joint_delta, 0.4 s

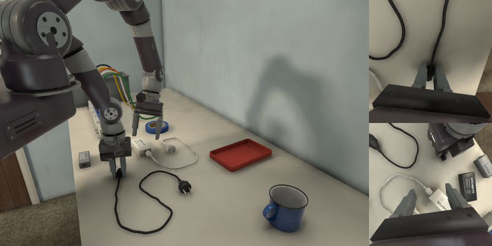R joints 16 47 37 75 2 40 -23, 387 -281 102, -30 11 -95, -7 99 14, 74. L joints -64 73 18 64 -1 25 85, 262 -220 14, 0 1 -100, -34 94 1, 21. Torso joints 839. Camera -364 -538 465, 91 14 -38, 15 -99 -1

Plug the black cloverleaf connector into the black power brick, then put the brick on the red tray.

R499499501501501499501500 L500462510531500492499479
